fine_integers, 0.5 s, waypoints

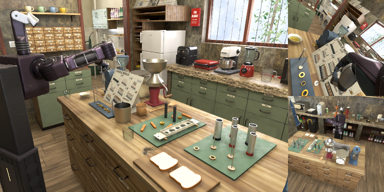R 543 -109 1198, 9 2 -100, 98 15 9, 0, tips 15 32 90, 16 44 92, 6 37 55, -9 35 49, -18 34 45. Base. Camera -604 -1059 1537, 83 44 -33, 46 -89 -1
54292,-10905,119833,20107,23398,1106,0,1481,3154,9047,1569,4399,9242,563,3748,5531,-858,3516,4932,-1788,3422,4500,0,0,0

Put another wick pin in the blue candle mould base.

54212,-11027,119867,20106,23400,1147,25,1544,3525,8884,1581,4076,9083,561,3749,5520,-891,3456,4987,-1743,3419,4499,3092,6602,22
